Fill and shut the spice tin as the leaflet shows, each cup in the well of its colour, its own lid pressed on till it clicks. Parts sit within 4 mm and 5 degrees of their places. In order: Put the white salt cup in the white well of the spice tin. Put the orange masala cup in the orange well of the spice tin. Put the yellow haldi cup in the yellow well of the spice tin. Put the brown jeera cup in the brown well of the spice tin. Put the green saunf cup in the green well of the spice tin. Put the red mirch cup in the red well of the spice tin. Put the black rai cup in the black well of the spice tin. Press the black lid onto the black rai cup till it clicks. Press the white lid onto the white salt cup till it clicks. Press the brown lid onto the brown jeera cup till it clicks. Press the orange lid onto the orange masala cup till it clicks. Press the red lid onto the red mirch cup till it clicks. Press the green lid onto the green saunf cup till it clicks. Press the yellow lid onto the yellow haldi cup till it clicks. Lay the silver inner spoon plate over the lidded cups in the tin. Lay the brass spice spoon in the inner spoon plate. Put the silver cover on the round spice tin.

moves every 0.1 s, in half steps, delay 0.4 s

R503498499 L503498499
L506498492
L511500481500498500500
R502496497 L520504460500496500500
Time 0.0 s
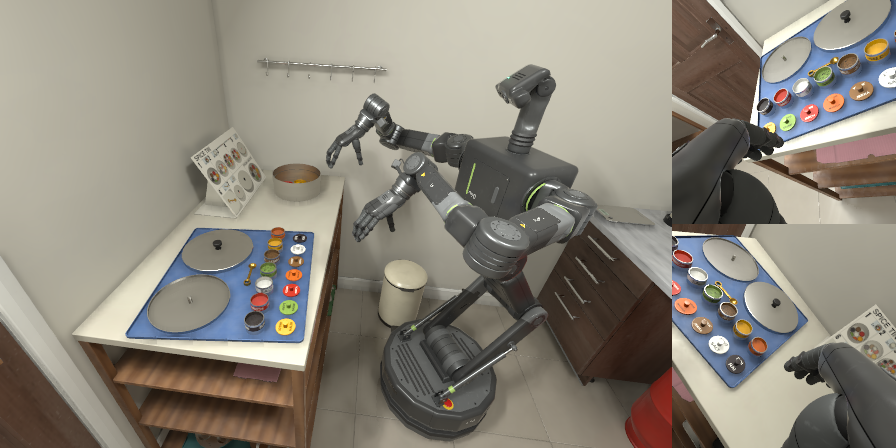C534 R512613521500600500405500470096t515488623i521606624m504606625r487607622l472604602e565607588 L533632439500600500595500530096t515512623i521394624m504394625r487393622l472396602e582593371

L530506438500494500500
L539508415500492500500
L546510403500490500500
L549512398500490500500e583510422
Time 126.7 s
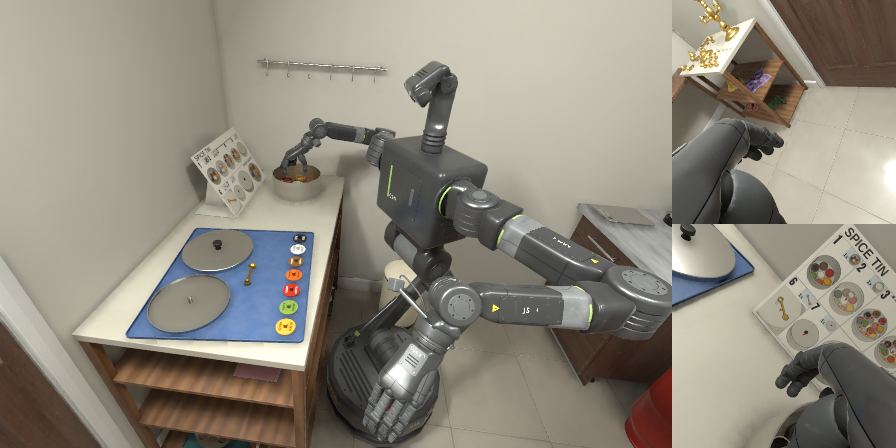C534 R459647567500600501402500481059t515505624i523580625m506579626r490541566l478539559e555613594 L530645323500600500572500570096t515512623i521394624m504394625r487393622l472396602e627596340

R514502405500460500500t501507499i500494499m500494499r500500498l501500499e456494504
R513504407498460499500t500503500i500499500m501500500r500500501l501500500e449490504
R513508407498460499500t500507499i500498499m500498499r500499500e443490502
R515510408498462499500t499500500i500503500m500503500r500500501
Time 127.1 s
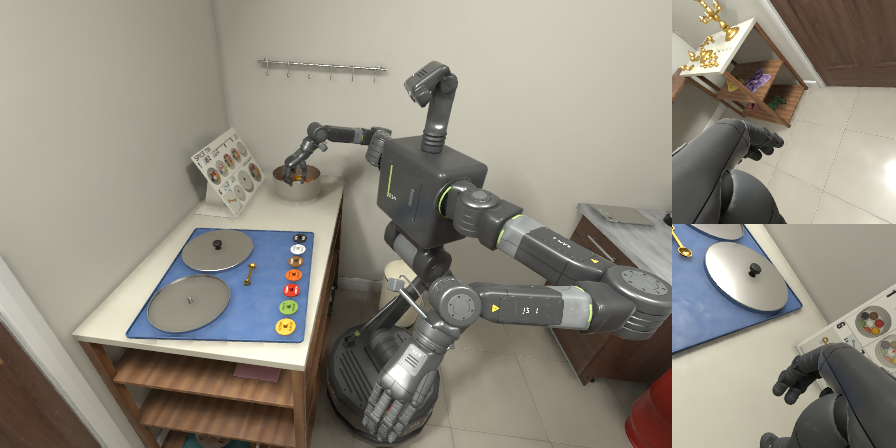C534 R463648547500600500412500452033t515521624i523570625m506569625r490541566l478539559e550612594 L530645323500600500572500570096t515512623i521394624m504394625r487393622l472396602e627596340

R515516408500460500500t500499500
R516530407500460500500
R515544408500460500500
R513556414498464499500
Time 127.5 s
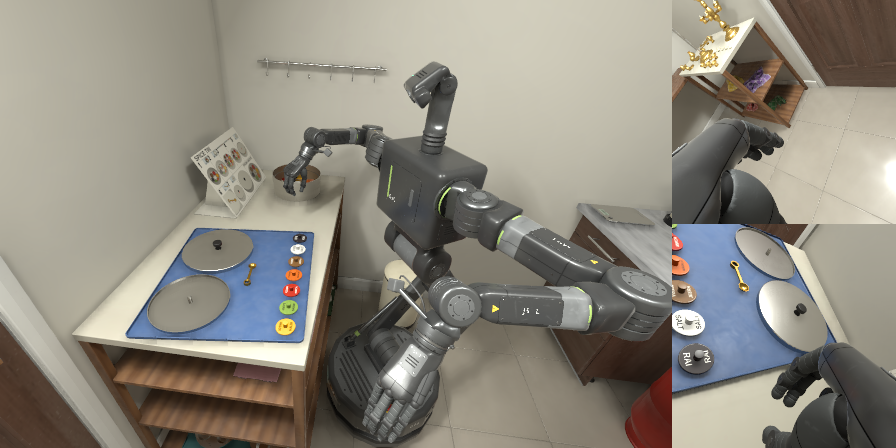C534 R465649530500600501426501433026t515526624i523566625m506566625r490541565l479539559e540610595 L530645323500600500572500570096t515512623i521394624m504394625r487393622l472396602e627596340

R509570434498472499500
R506576453497482501500
R502564477499490502500
R501542491
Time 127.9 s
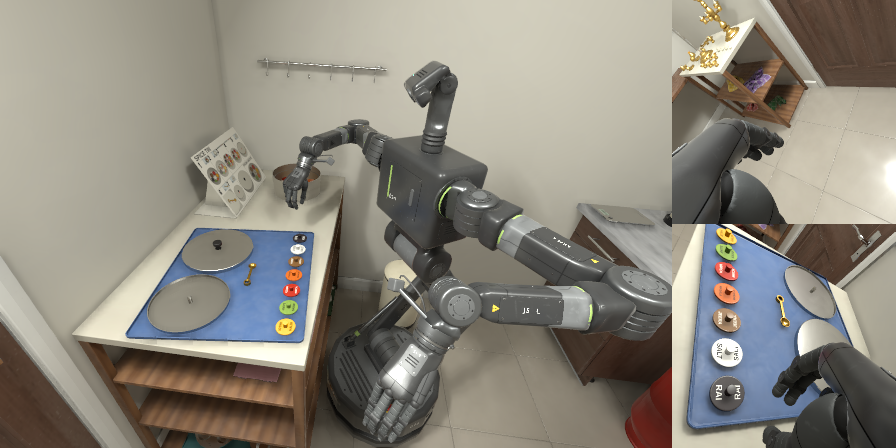C534 R469653512500600501447501415028t515526624i523568625m506568625r490541566l479539559e525604594 L530645323500600500572500570096t515512623i521394624m504394625r487393622l472396602e627596340

R500520500
R499508502
hold
hold
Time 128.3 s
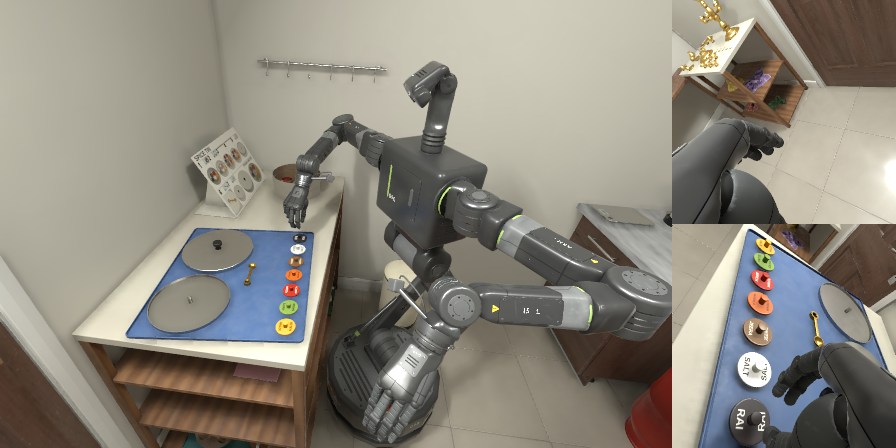C534 R471668499500600500463500407028t515525624i523568625m506569625r490541566l479539559e511600590 L530645323500600500572500570096t515512623i521394624m504394625r487393622l472396602e627596340

hold
hold
hold
R497500501
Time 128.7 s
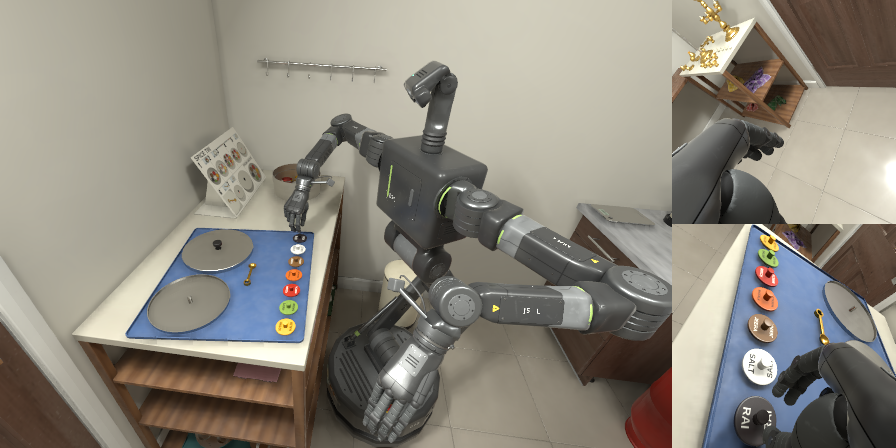C534 R471671499500600500464500407028t515525624i523568625m506569625r490541566l479539559e510600589 L530645323500600500572500570096t515512623i521394624m504394625r487393622l472396602e627596340

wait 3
R500508500
R500520500
R501536498
R501546498
R500542500
R497528501
R498512499
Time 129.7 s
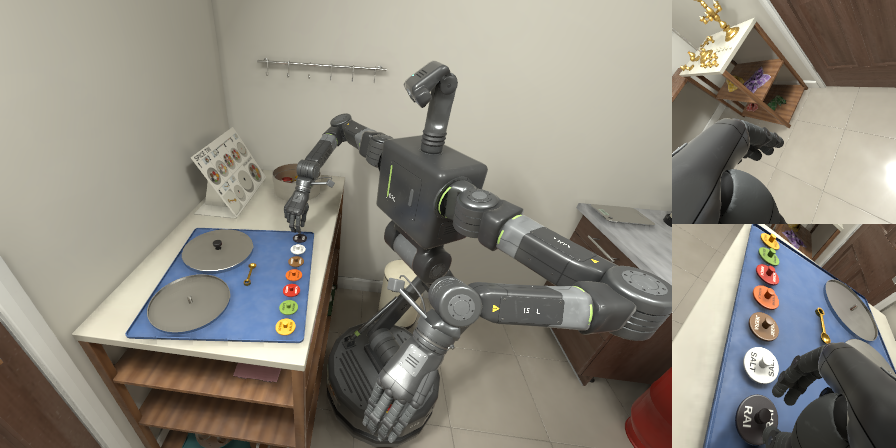C534 R471672500500600500463500407028t515525624i523568625m506569625r490541566l479539559e510600589 L530645323500600500572500570096t515512623i521394624m504394625r487393622l472396602e627596340

hold
Rt500501500i500501500
Rt500506499i500498500m500497499r500500499
Rt500507499r500500497l500500498
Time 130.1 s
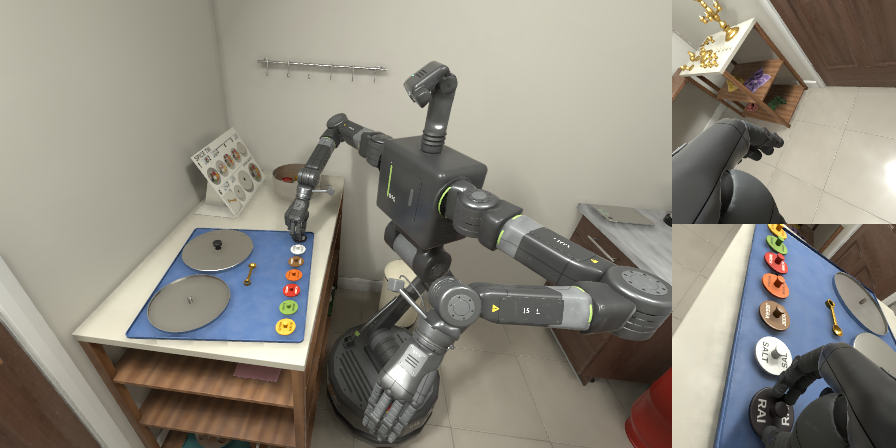C534 R471680499500600500463500407028t515525624i523568625m506569625r490541566l479539559e506600588 L530645323500600500572500570096t515512623i521394624m504394625r487393622l472396602e627596340

hold
Rr500500497l500500497
hold
Rt501504499i500497499m500498500r499501498
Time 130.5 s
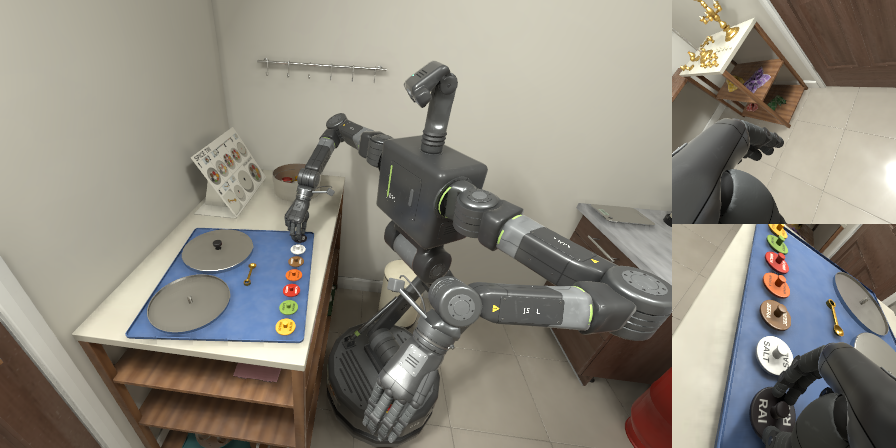C534 R471681499500600500464500407028t515525624i523569625m506569625r490541566l479539559e506600587 L530645323500600500572500570096t515512623i521394624m504394625r487393622l472396602e627596340

R497502501t501505499m500497500r499501498l500501499
Rt500505499i500496500m500497500l500501498
Rt500505499i500497500m500497499r500501498
Rt500506499i499496500m500496499r500501498l500500498
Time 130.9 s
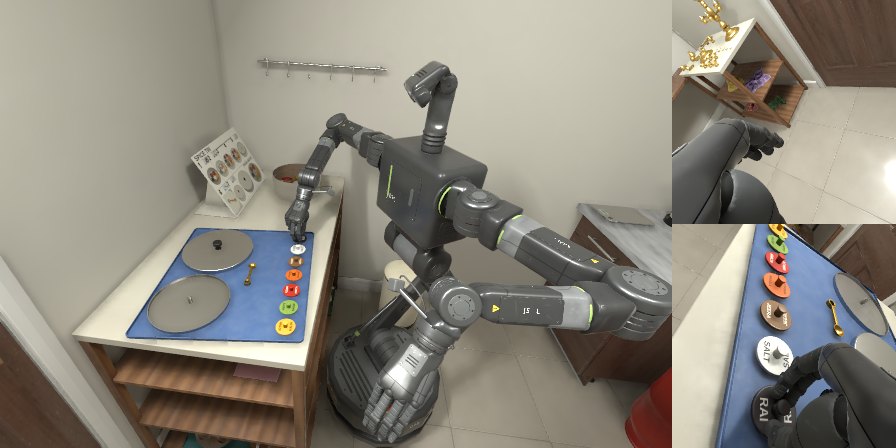C534 R472681499500600500463500407019t515532623i523567625m506566624r491540562l479540556e506600587 L530645323500600500572500570096t515512623i521394624m504394625r487393622l472396602e627596340

Rt500504499i499497499m500498499r500500499l500500499
Rt500497501i500501500m500502501r500500502l500500502
Rt500490502i501505501m500506502r500498504l501499504
Rt500488502i501507502m500507502r500499503l500499503
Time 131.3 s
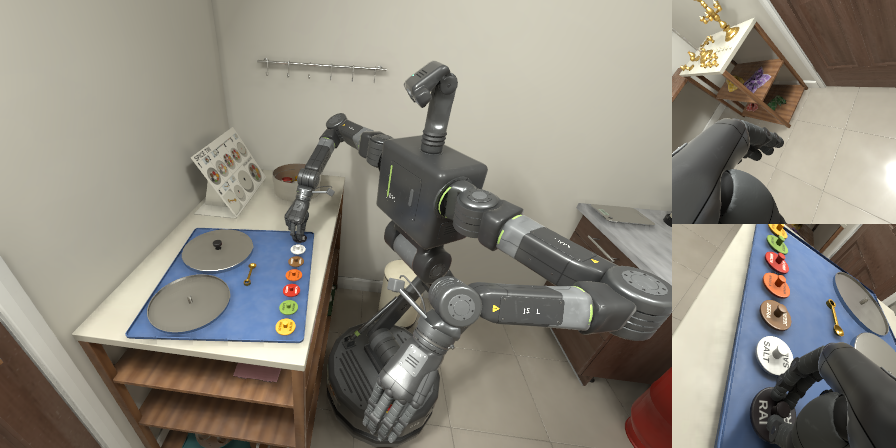C534 R471681499500600500464500407012t516536622i524564625m506562624r490541560l478541554e506600587 L530645323500600500572500570096t515512623i521394624m504394625r487393622l472396602e627596340

Rt499488502r500500502
Rt499490501i500506501r500500502l500500502
Rt499492501m500502500r500500502
Rt500496500i501505500m500501500r500500502
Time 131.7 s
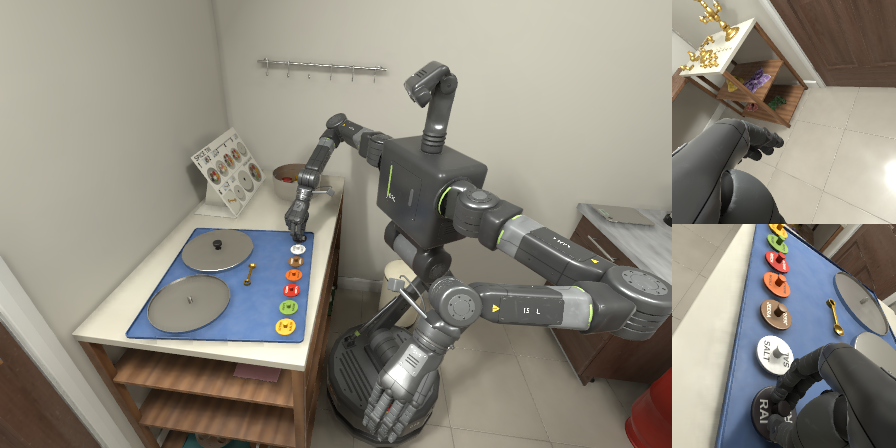C534 R471681499500600500463500407012t516535623i523563624m506563624r490541561l478540556e506600587 L530645323500600500572500570096t515512623i521394624m504394625r487393622l472396602e627596340

R497498501t500501500r500500502l501500501
R497488501t500503500i501504501
R498472499
R498456499t500502500i499498500
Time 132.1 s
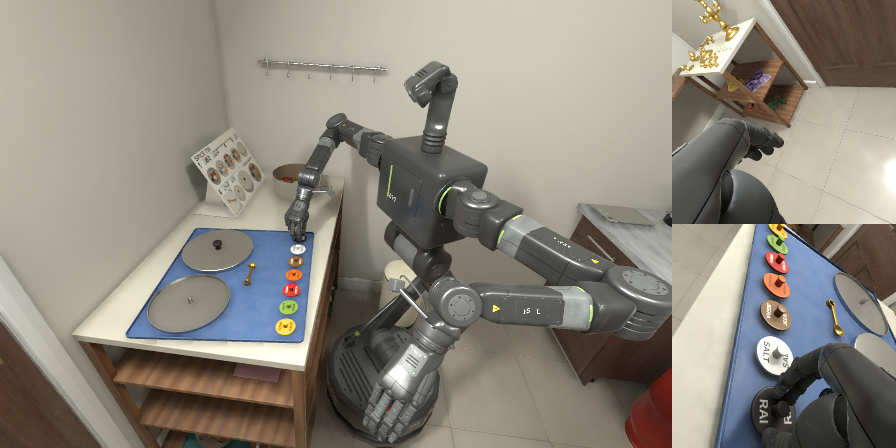C534 R472680499500600500464500407030t515523625i523567625m506568625r490541564l478540558e506600587 L530645323500600500572500570096t515512623i521394624m504394625r487393622l472396602e627596340

R498454499
R498462499
R498478499i500499500
Ri500499500
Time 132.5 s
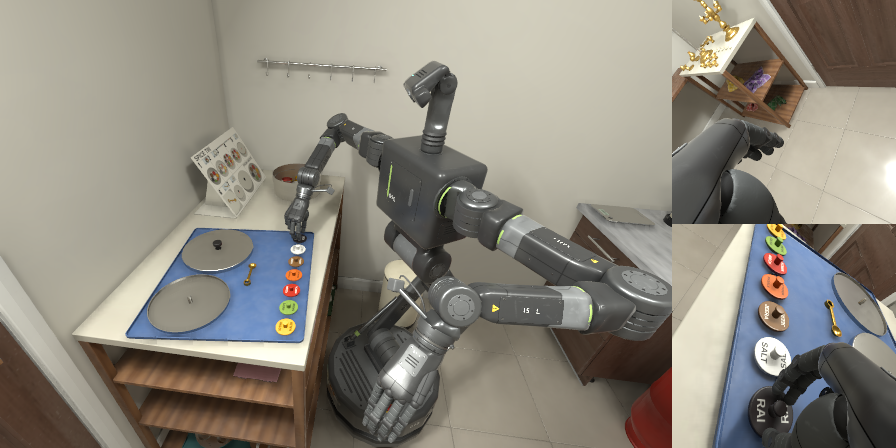C534 R471678500500600500463500407031t515524625i524572626m506569625r490540566l479539559e507600588 L530645323500600500572500570096t515512623i521394624m504394625r487393622l472396602e627596340

hold
hold
hold
R498508499
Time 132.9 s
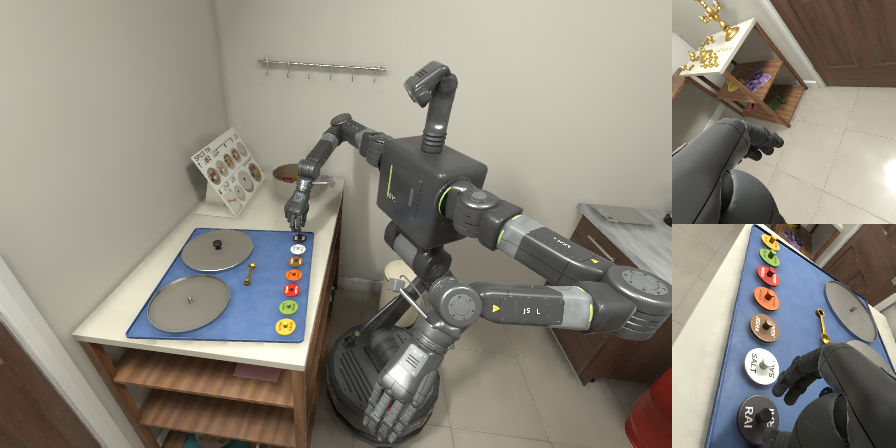C534 R472671499500600500464500407029t515525625i523569626m506569625r490541566l479539559e510600589 L530645323500600500572500570096t515512623i521394624m504394625r487393622l472396602e627596340

R497518498
R497534498
R498544496498500499500
R499544497
R498530499
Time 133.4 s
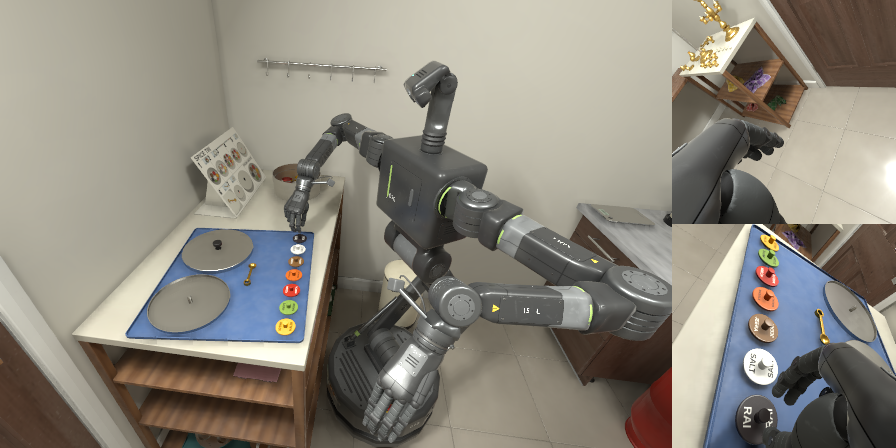C534 R471671499500600500464500407028t515525625i523568626m506569625r490541566l479539559e510600589 L530645323500600500572500570096t515512623i521394624m504394625r487393622l472396602e627596340

R500514500
R499504502
R499502502
Ri500497500m500497500
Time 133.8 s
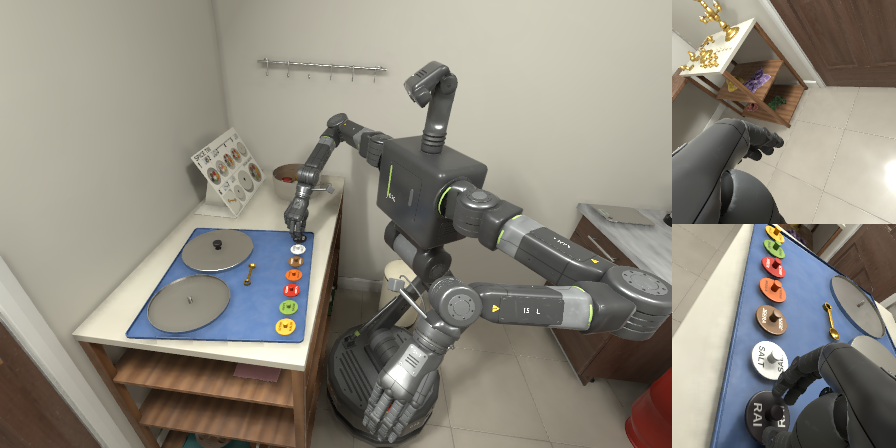C534 R471679499500600500463500407028t515525625i523568626m506569625r490541566l479539559e506600588 L530645323500600500572500570096t515512623i521394624m504394625r487393622l472396602e627596340

Ri500494500m500495500
Rm500495500
R499502502501500498500i500493500m500495500
Ri500493499m500495500
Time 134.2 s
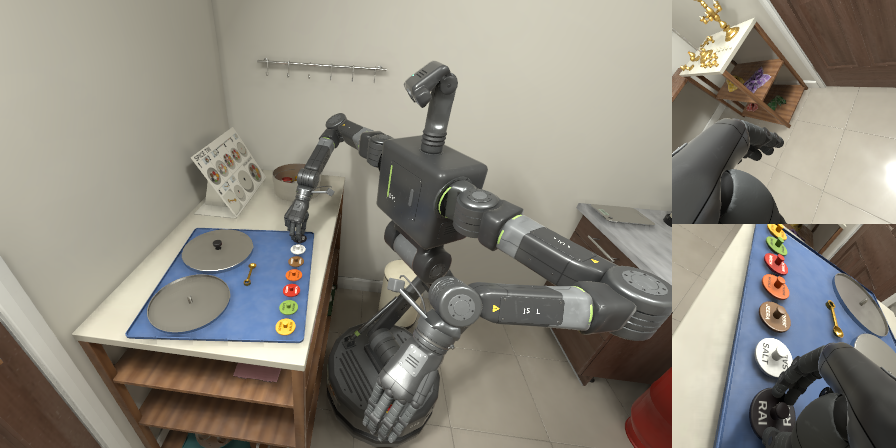C534 R471680499500600499464499407029t515525625i523569626m506569625r490541566l479539559e505600587 L530645323500600500572500570096t515512623i521394624m504394625r487393622l472396602e627596340

Ri500492499m500495500
Ri500493500m500495500
Ri500495500m500495500
Ri500494500m500495500
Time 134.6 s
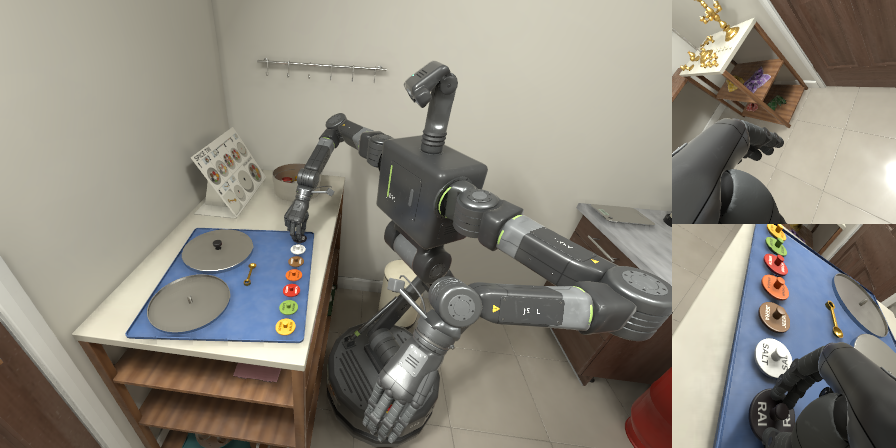C534 R471680499500600499464499407025t514524625i524565626m506564625r490541566l479539559e505600587 L530645323500600500572500570096t515512623i521394624m504394625r487393622l472396602e627596340

Rt501505499i500497499m500498499
Rt501511498i499496498m500497498r500500499l500500499
Rr500500497l500500498
Rt501510498i499496498m500496498l500500497
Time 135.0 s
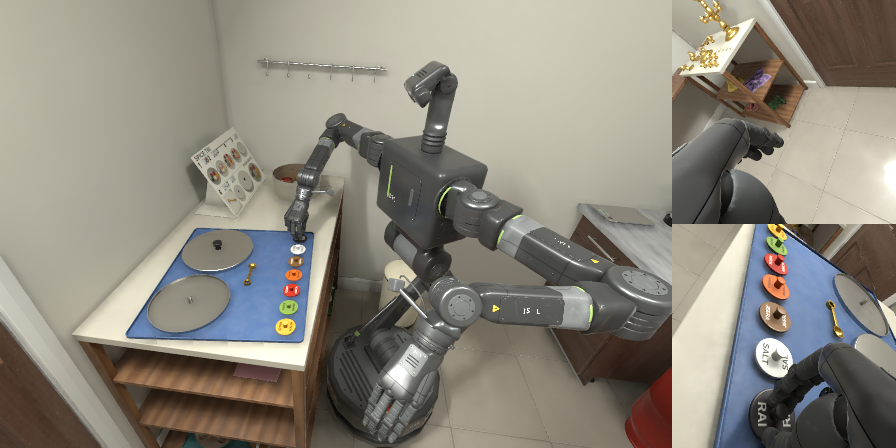C534 R471680499500600500464500407018t515525625i524557626m506558626r490541566l479539559e505600587 L530645323500600500572500570096t515512623i521394624m504394625r487393622l472396602e627596340

Ri499495499r500500497
Rt500508498m500495498r500500497l500500498
Rt500509497i499494498m499494498l500501498
Rt501511497i499494498m499494498r500500497l501501498
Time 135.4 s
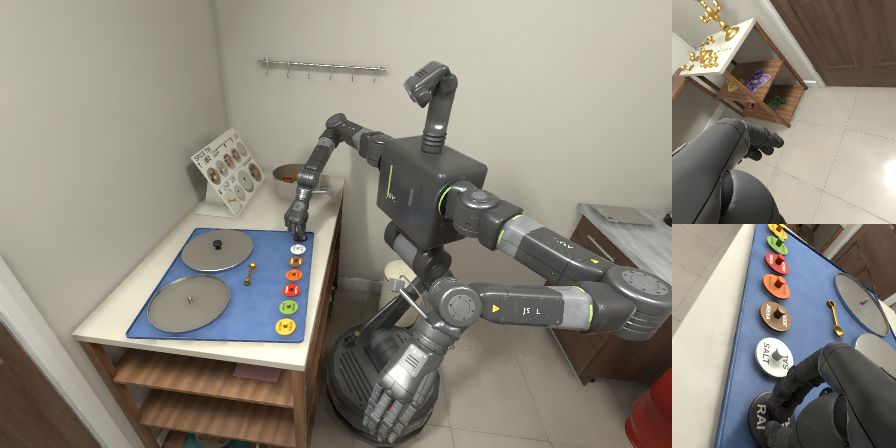C534 R471681499501600500464500407008t515530624i524553625m506555625r490541565l479540559e505600587 L530645323500600500572500570096t515512623i521394624m504394625r487393622l472396602e627596340

Rt501513497i498493498m499493498l501501498
Rt501514496m500493497r500501498l500501498
R497500501t501516495i498492497m500492496r500501498l500500498
R497490501
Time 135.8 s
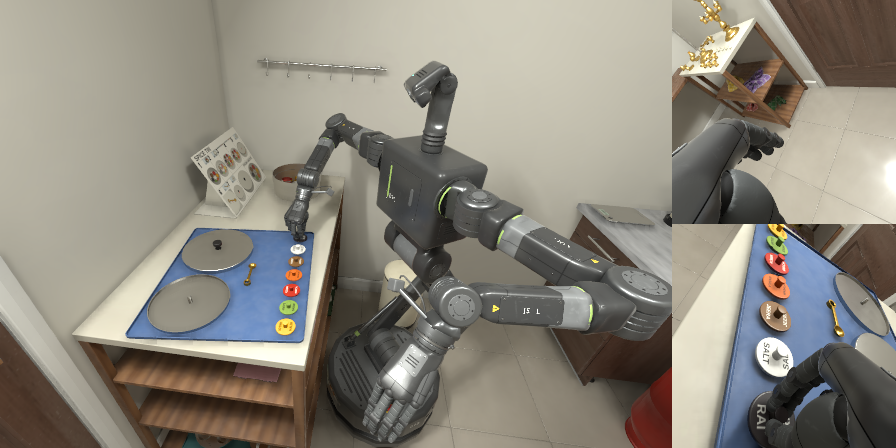C534 R471681499501600500464500407005t515532624i524551625m506554624r490540561l478540555e505600587 L530645323500600500572500570096t515512623i521394624m504394625r487393622l472396602e627596340

R497474501t501517495i498492497r500501498l500501498
R497444501
R498418503
R496400512500504500500m499491496r499501499
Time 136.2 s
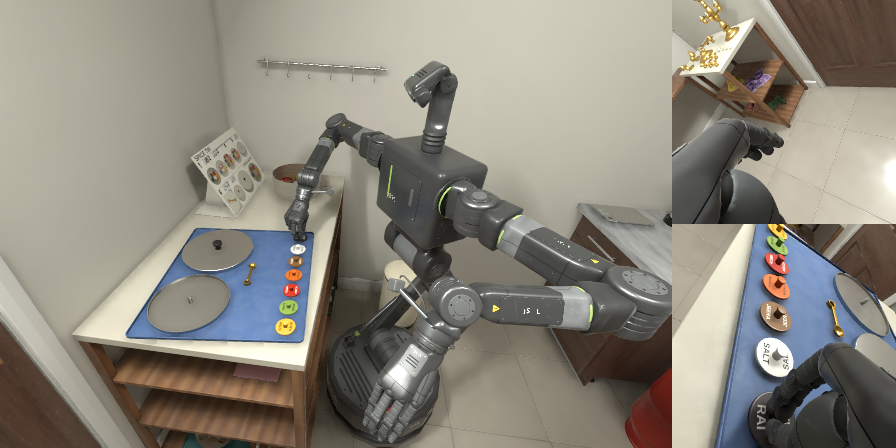C534 R471680499501600500464500407004t515532624i523551625m506553625r490541558l479541553e505600587 L530645323500600500572500570096t515512623i521394624m504394625r487393622l472396602e627596340

R493394527500510500500
R490402549500518500500e570518519
R485414570500524500500e582524523
R482438590501530498500e587528519
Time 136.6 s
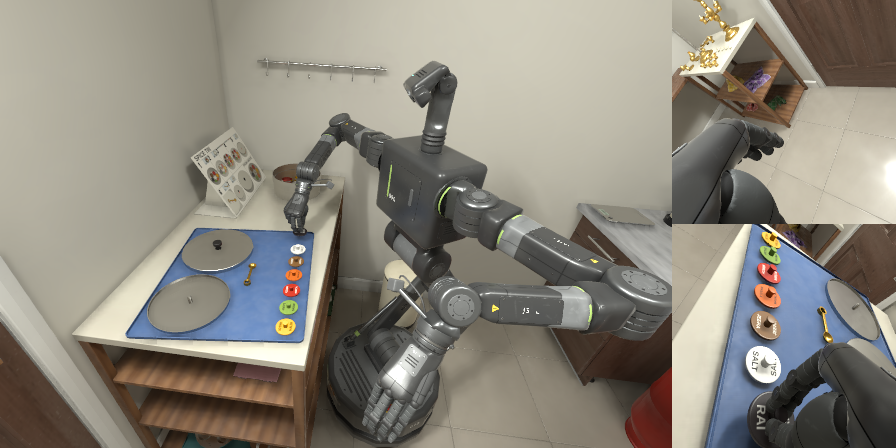C534 R471671499500600500463500407004t515533624i524551625m507553625r490542556l478542551e510600589 L530645323500600500572500570096t515512623i521394624m504394625r487393622l472396602e627596340

R479460604501536498500e589524513
R474478611499540497500e586520509
R475492614501540498500e578520503
R475496614500540500500e572518498
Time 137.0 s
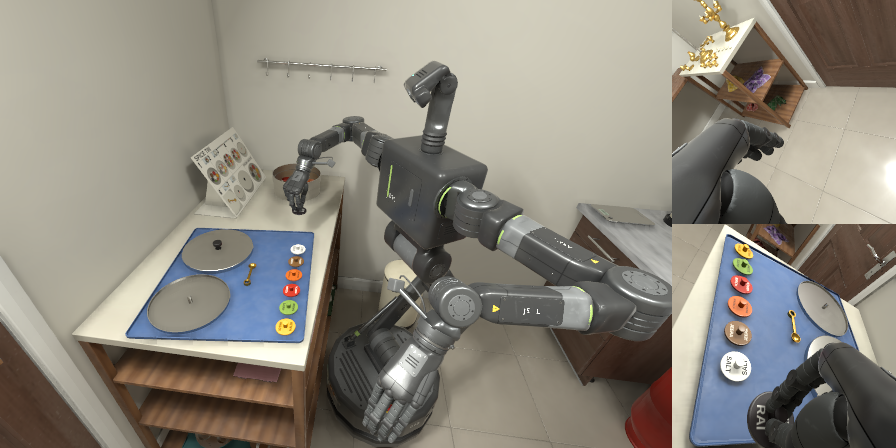C534 R470652508500600499454499411004t515533624i524551625m507553625r490543556l478542551e524603594 L530645323500600500572500570096t515512623i521394624m504394625r487393622l472396602e627596340

R477500613500540500500e566514497
R476500612500540500500e554508496
R476502612503538499500e539506496
R475500614503540499500e529502496
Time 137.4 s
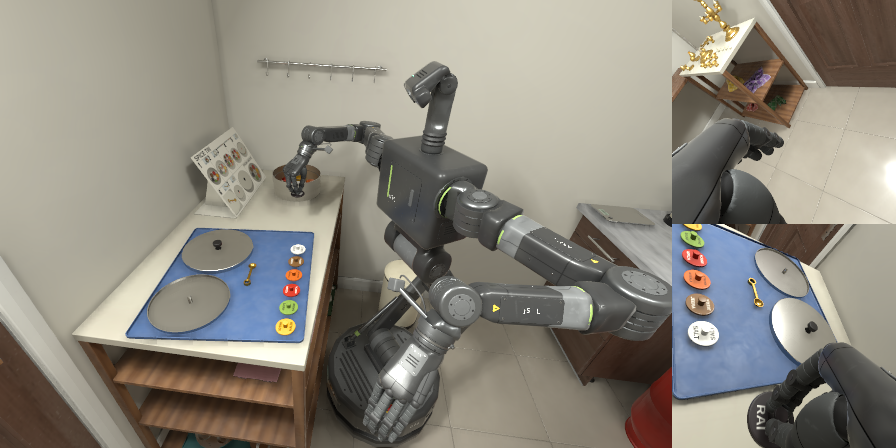C534 R466646529500600499433500426004t515533624i524551625m507553625r490543556l478542551e540607596 L530645323500600500572500570096t515512623i521394624m504394625r487393622l472396602e627596340

R477500613501540498500e522504496
R477500613500540500500e517500497
R477504611502538501500e511500498
R478516602503536499500e506502499
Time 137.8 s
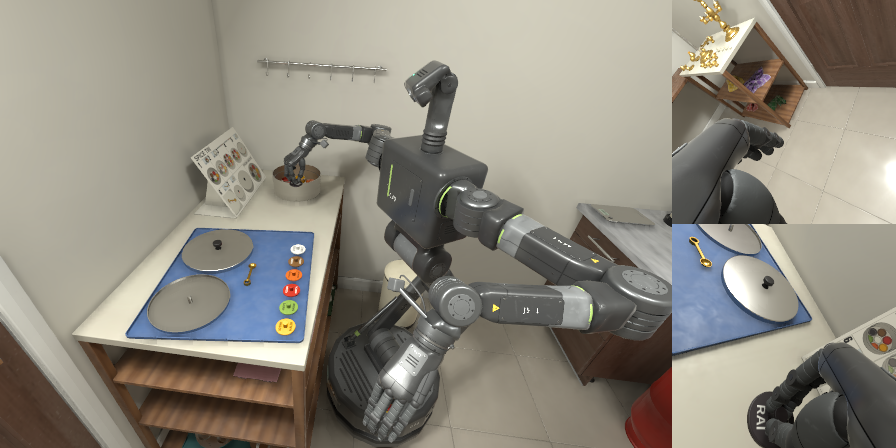C534 R461646552500600499415499447004t515533624i524551625m507553625r490543556l478542551e551609595 L530645323500600500572500570096t515512623i521394624m504394625r487393622l472396602e627596340

R482524585503530499500
R488530552500520500500
R492528526
R495518507
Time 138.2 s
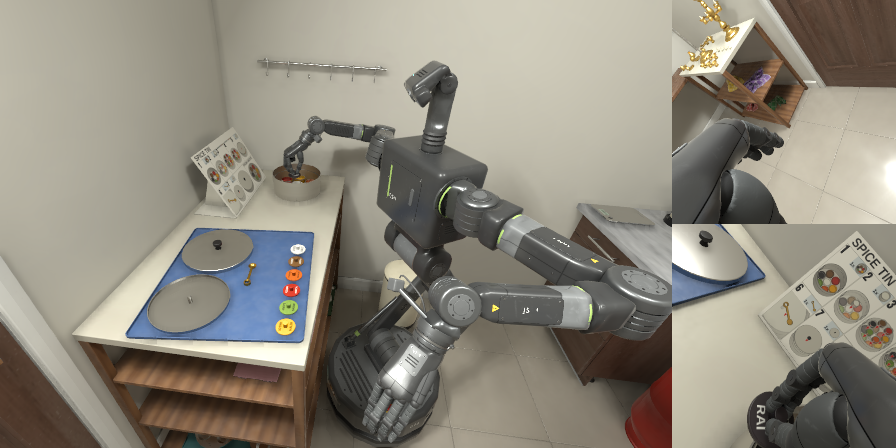C534 R457647575500600499404500472004t515533624i524551625m507553625r490543556l478542551e555609594 L530645323500600500572500570096t515512623i521394624m504394625r487393622l472396602e627596340

hold
R499500497
hold
Rt502516495m499491495
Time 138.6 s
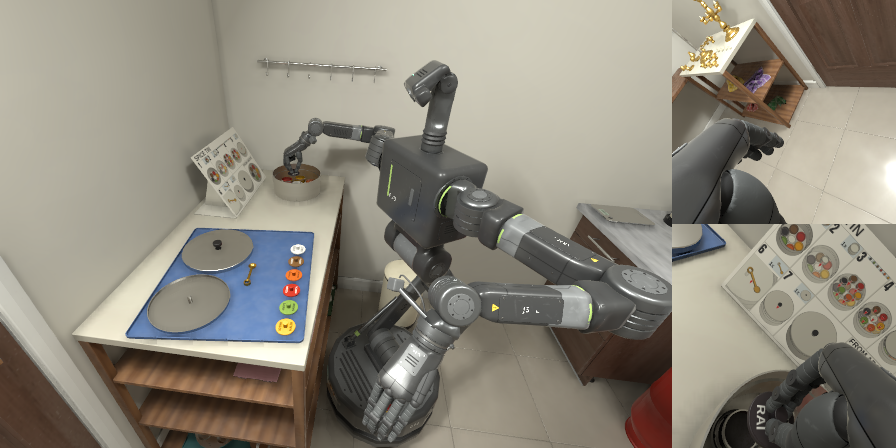C534 R455652587500600499401500486004t515533624i524551625m507553625r490543556l478542551e555610594 L530645323500600500572500570096t515512623i521394624m504394625r487393622l472396602e627596340

hold
R498500499
R497508498
R497520498503502499500
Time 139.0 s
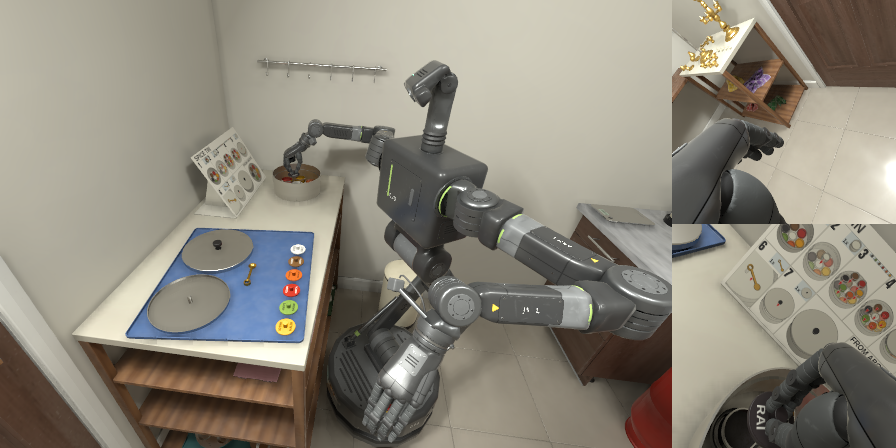C534 R455653587500600499401500486004t515533624i524551625m507553625r490543556l478542551e555610594 L530645323500600500572500570096t515512623i521394624m504394625r487393622l472396602e627596340

R497542498
R498560499
R498572499e502518497
R498570499e502520497
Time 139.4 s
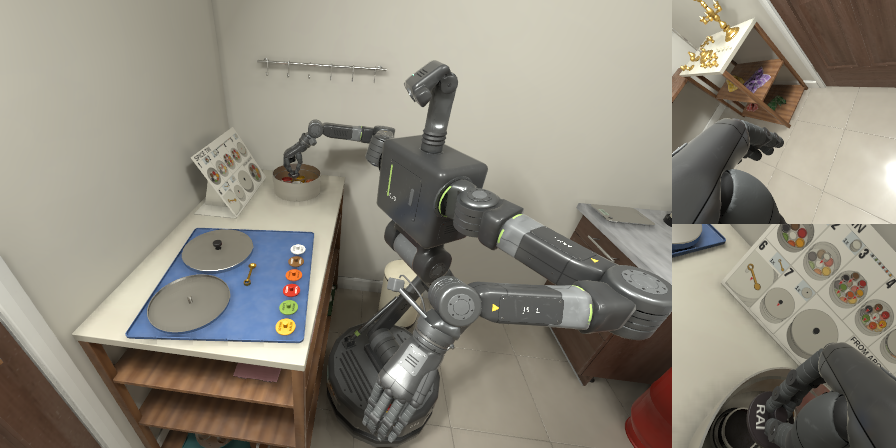C534 R455654587500600499401500486004t516533624i524551625m507553625r490543556l478542551e555610594 L530645323500600500572500570096t515512623i521394624m504394625r487393622l472396602e627596340

R498558499e499516497
R498542499
R498528499
R500526500
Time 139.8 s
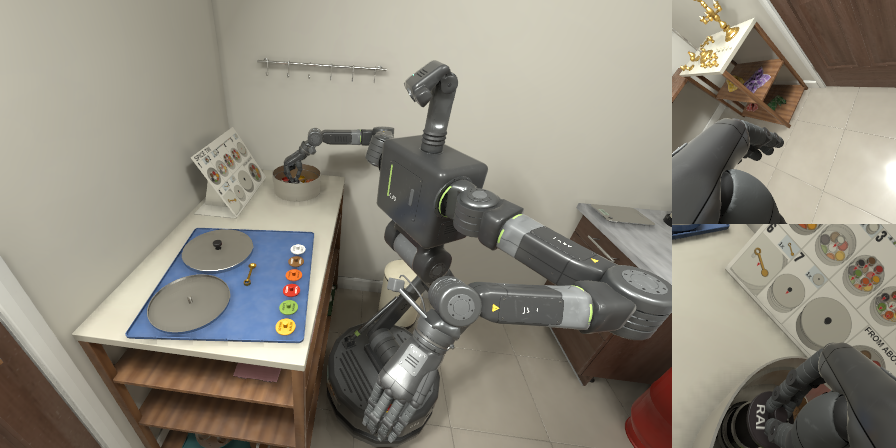C534 R454664587500600500401500487004t516533624i524551625m507553625r490543556l478542551e555611594 L530645323500600500572500570096t515512623i521394624m504394625r487393622l472396602e627596340

R500528500
hold
hold
hold
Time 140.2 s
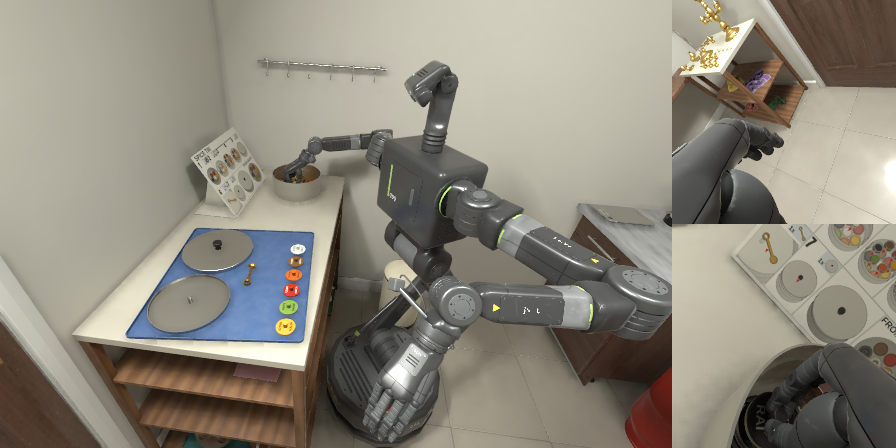C534 R454672587500600500401500487004t516532624i524550625m507552625r490543556l478542551e554613594 L530645323500600500572500570096t515512623i521394624m504394625r487393622l472396602e627596340

hold
R502518501
R502512501
R502504501
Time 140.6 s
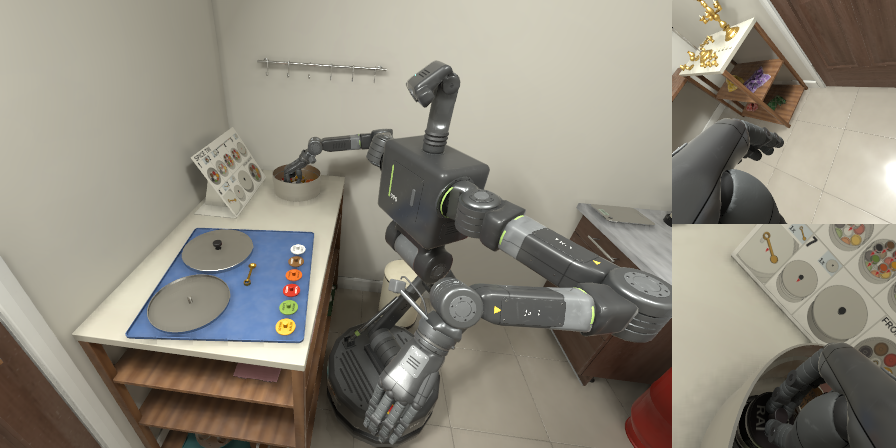C534 R454672587500600500401500487004t516532624i523550625m507552625r490543556l478542551e553613594 L531646323500600500572500570096t515512623i521394624m504394625r487393622l472396602e627596340

R502498501t501513496i499494497m499494497
Rt500504499i499498499m500498499
R500496500t500499500i500501500m500501500
Rt500498500m500501500
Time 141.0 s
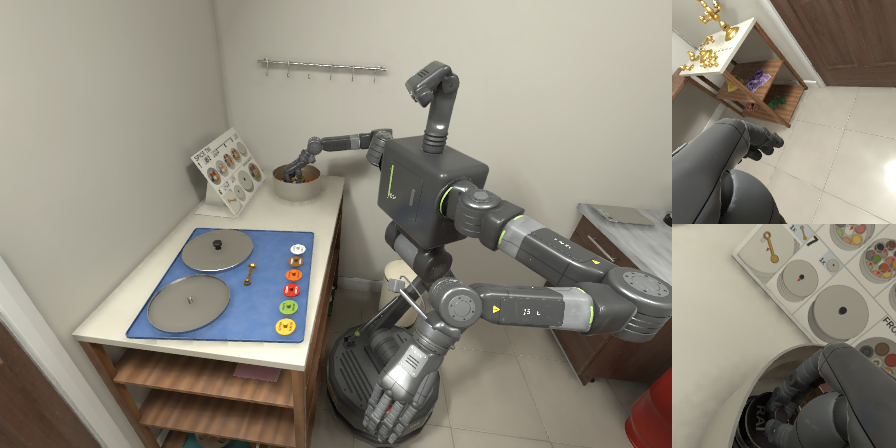C534 R454672587500600500401500487004t516532624i523550625m507552625r490543556l478542551e553613594 L530645323500600500572500570096t515512623i521394624m504394625r487393622l472396602e627596340

Rt500498500i500502500m500502500
Rt500498500i500502500m500502500
Rt500495500i500507500m500507500r500499501l500499501
Rt500493500i500515500m500512500r501497503
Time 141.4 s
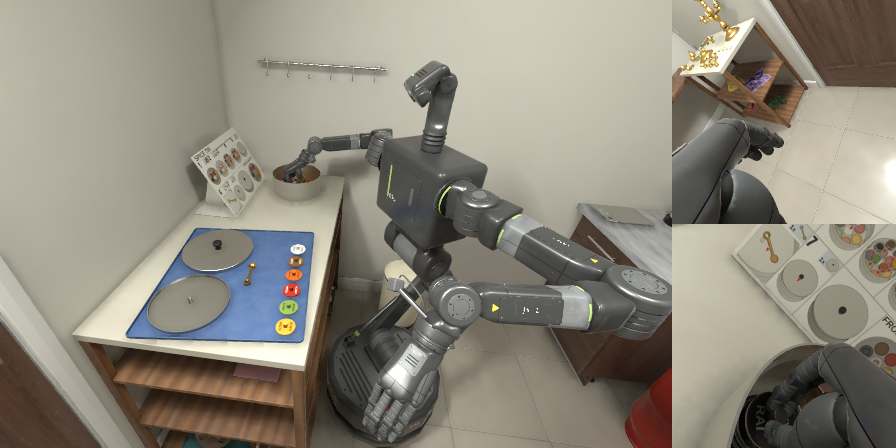C534 R454672587500600500401500487006t516531624i524551625m507553625r490543556l478542551e554613594 L530645323500600500572500570096t515512623i521394624m504394625r487393622l472396602e627596340

Rt500496500i500512500r500498506l501498505
Rt500501500m499505500r500499504l501499503
Rt500504500m499501500r500500503l501499506
R500500500r500500502
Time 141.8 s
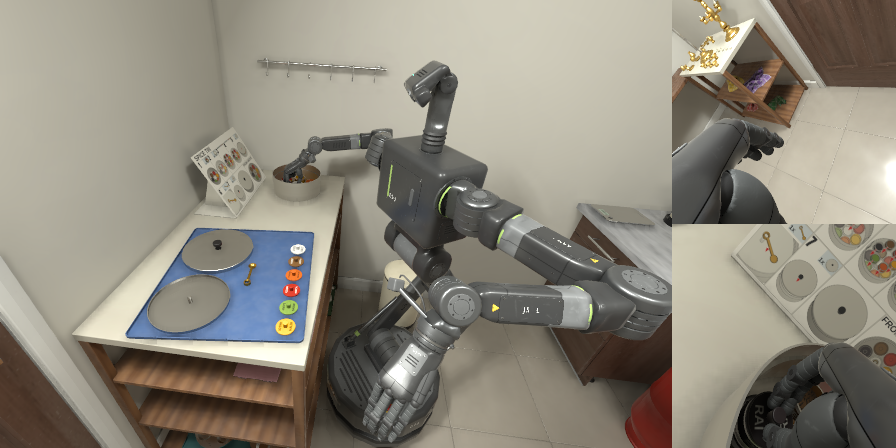C534 R454672587500600500401500487016t515526624i524556625m507559625r490542557l478542551e554613594 L530645323500600500572500570096t515512623i521394624m504394625r487393622l472396602e627596340

R501500498r500500502l500499504
R503500499r500500502
Rr500500502
R503498499r500500502
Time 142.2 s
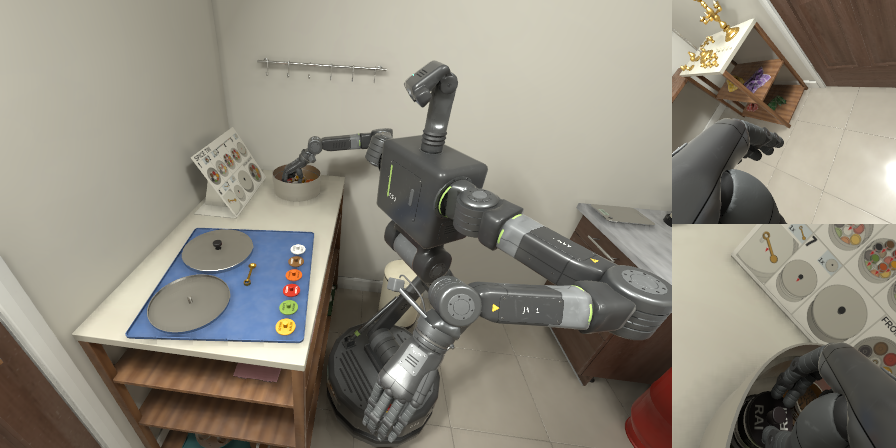C534 R454672587500600500401500487025t515526624i524566625m506566625r490540562l479540557e554613594 L530645323500600500572500570096t515512623i521394624m504394625r487393622l472396602e627596340

Rr500500502
hold
hold
hold
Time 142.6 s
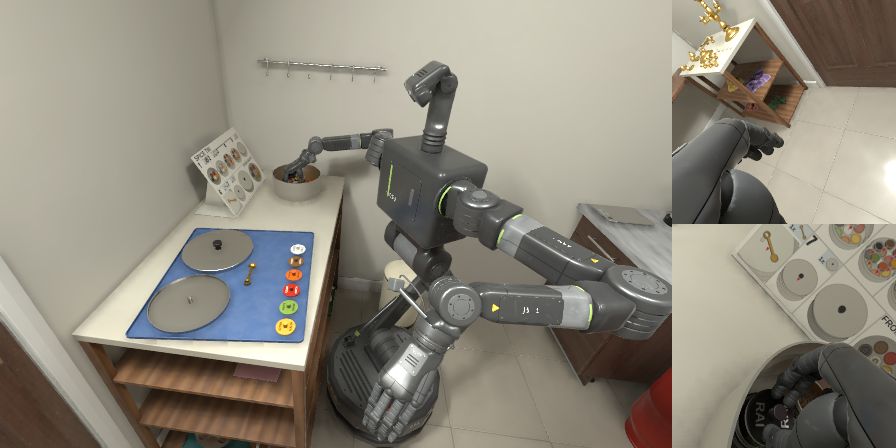C534 R455672587500600500401500487024t515527624i524566625m506566625r490540565l478539559e555613594 L530645323500600500572500570096t515512623i521394624m504394625r487393622l472396602e627596340

R498488499
R498472499e506502499
R499444497e507494500
R499420494500498500500t500498500i500502500m500502500e509488501
R503406478500492500500e503482502
R505410455500484500500e499490502
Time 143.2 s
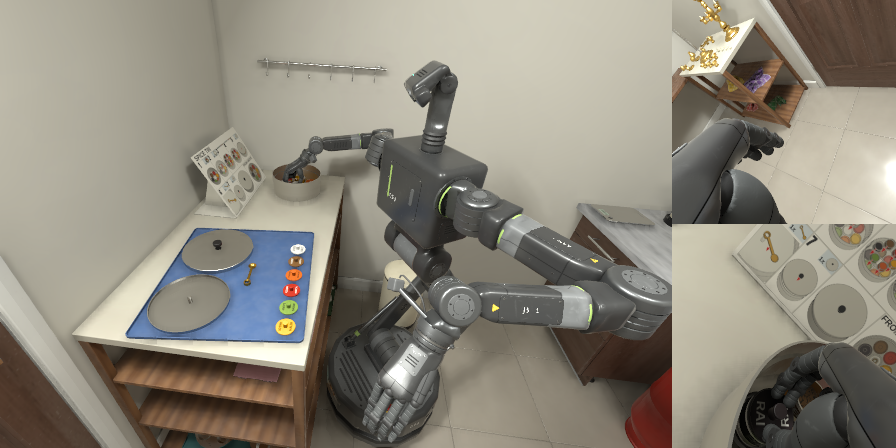C534 R455671587500600500401500487024t515527624i524566625m506566625r490540566l478539560e555613594 L530645323500600500572500570096t515512623i521394624m504394625r487393622l472396602e627596340

R509438424500472500500
R512468401500464500500
R515492391499462497500
R513496390498462499500e483498503
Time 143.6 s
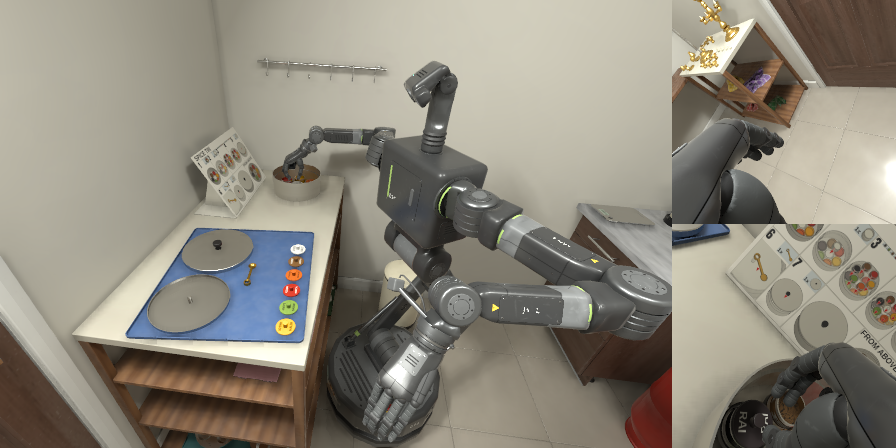C534 R456658586500600500401500485027t515526624i524568625m506568625r490540566l478539560e556611594 L530645323500600500572500570096t515512623i521394624m504394625r487393622l472396602e627596340

R514500388498460499500e476502503
R514500388500458500500e471502504
R514500388500460500500e459498503
R513500390500460500500
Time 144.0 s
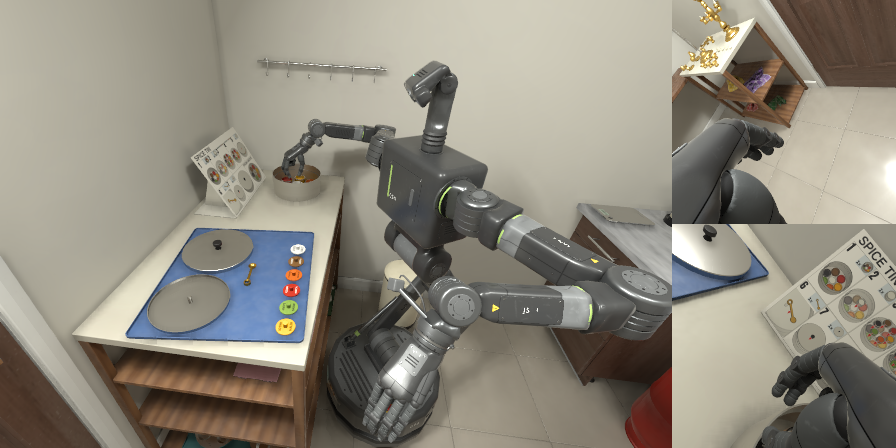C534 R458649569500600501407500464028t515525624i524568625m506568625r490540566l478539560e555609594 L530645323500600500572500570096t515512623i521394624m504394625r487393622l472396602e627596340

R514500388498460499500
R515498391498462499500
R515498391498462499500e425486496
R515500391500460500500e419484495
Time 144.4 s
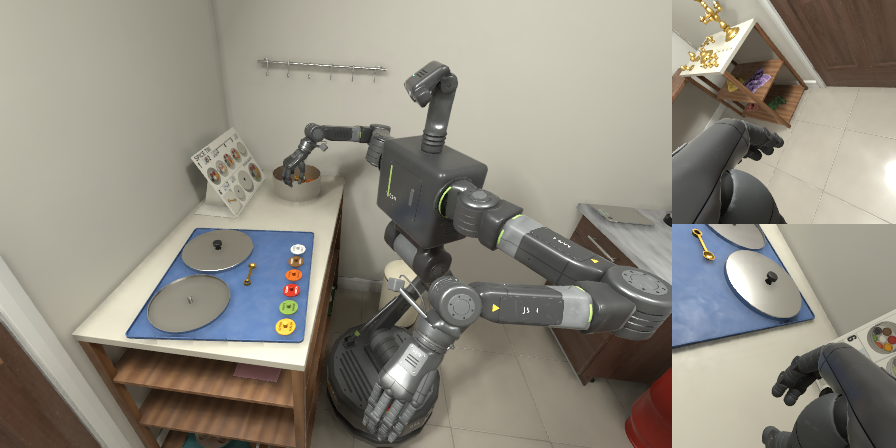C534 R461649547500600501420500440028t515525624i524568625m506568625r490540566l478539560e549609595 L530645323500600500572500570096t515512623i521394624m504394625r487393622l472396602e627596340

R513504390500460500500e405482486
R514506388498460499500e398478478
R514514388498460499500
R515524391497462501500
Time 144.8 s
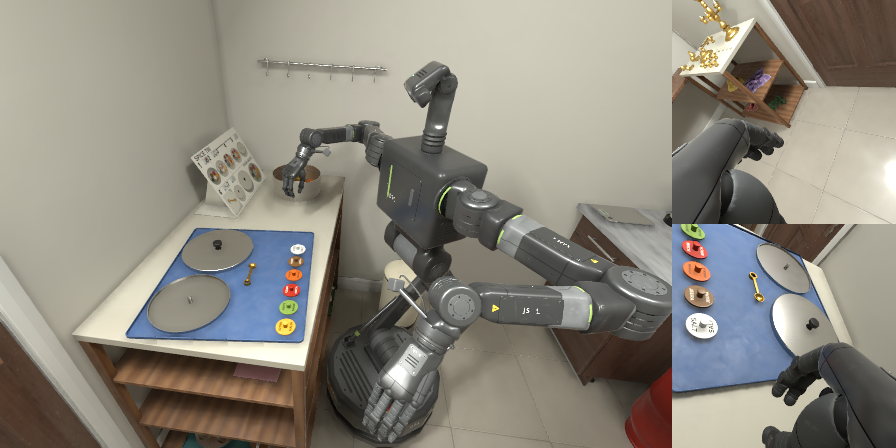C534 R465649525500600501439500421028t515525624i524568625m506568625r490540566l478539560e536606595 L530645323500600500572500570096t515512623i521394624m504394625r487393622l472396602e627596340

R514542395499462502500
R512556406500466500500
R507572427500474500500
R504576452498484499500
